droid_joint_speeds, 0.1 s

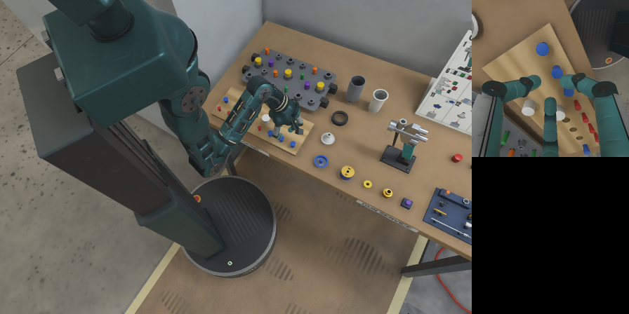R joints -13 -9 133 -27 -93 -143, 353 12 64, 0 0 -100, -84 54 0, 31, tips 0 -24 152, 21 12 152, -21 12 152. Torso joints 680. Base. Camera 44 -425 981, 11 43 -90, 86 -49 -13

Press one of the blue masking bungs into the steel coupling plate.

[0.04, -0.13, 0.02, 0.02, 0.11, 0.03, 0.79, 0.000, 0.000, 0.000, 0.000, 0.000, 0.000, 0.000, 0.000, 0.000, 0.000, 0.000, 0.000, 0.00]
